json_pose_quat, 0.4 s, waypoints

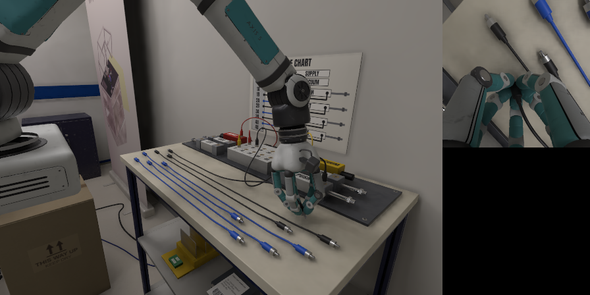R 554 -297 37, 0 -21 -98, 2 98 -21, 11, tips 0 -18 146, 13 -4 146, 7 9 146, -7 9 146, -12 -4 147. Base. Camera 130 -552 324, 59 75 -30, 79 -62 -1
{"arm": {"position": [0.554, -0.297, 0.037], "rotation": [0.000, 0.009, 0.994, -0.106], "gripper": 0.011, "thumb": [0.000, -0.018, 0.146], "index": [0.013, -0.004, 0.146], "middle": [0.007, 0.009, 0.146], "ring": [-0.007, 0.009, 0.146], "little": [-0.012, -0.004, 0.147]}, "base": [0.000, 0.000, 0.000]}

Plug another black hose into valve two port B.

{"arm": {"position": [0.554, -0.294, 0.043], "rotation": [0.000, 0.010, 0.994, -0.106], "gripper": 0.000, "thumb": [0.000, -0.010, 0.141], "index": [-0.004, 0.001, 0.136], "middle": [-0.001, -0.003, 0.137], "ring": [0.001, -0.002, 0.138], "little": [0.006, 0.002, 0.136]}}
